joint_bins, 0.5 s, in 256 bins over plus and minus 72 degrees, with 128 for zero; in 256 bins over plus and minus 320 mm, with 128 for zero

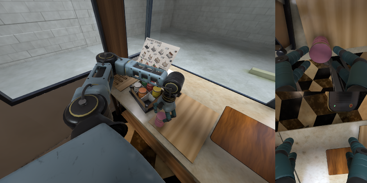R joints 9 122 16 116 -50 97 121, 342 -329 334, 0 0 -100, 0 100 0, 112, tips 19 -66 131, 19 66 131, -19 66 131, -19 -66 131. L joints 90 65 -91 131 -91 89 -27, 364 208 118, 0 0 -100, -4 -100 0, 49, tips 19 33 130, 19 -33 131, -19 -33 131, -19 33 131. Torso joints 619. Base. Head 55 45. Camera 99 66 561, 40 58 -71, 82 -57 0

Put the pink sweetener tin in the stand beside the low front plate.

128 128 128 128 128 128 128 255 128 128 128 128 128 128 128 128 128 128 128 128 123 128 125 128 121 124 129 138 128 131 128 128 126 128 128 126 128 128 131 128 128 128 128 128 128 128
